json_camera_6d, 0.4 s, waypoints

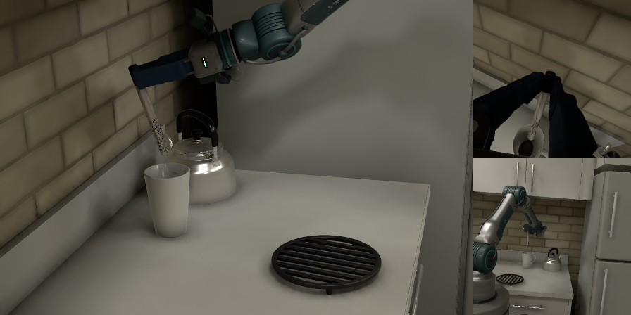R -169 -141 1365, -95 28 14, 3 -35 94, 15. Camera 625, -3 -94 -34
{"arm": {"position": [-0.169, -0.141, 1.365], "rotation": [-0.311, -0.895, -0.321, 0.031, -0.347, 0.937], "gripper": 0.015}}

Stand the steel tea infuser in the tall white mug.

{"arm": {"position": [-0.159, -0.060, 1.393], "rotation": [-0.323, -0.892, -0.315, 0.030, -0.343, 0.939], "gripper": 0.009}}
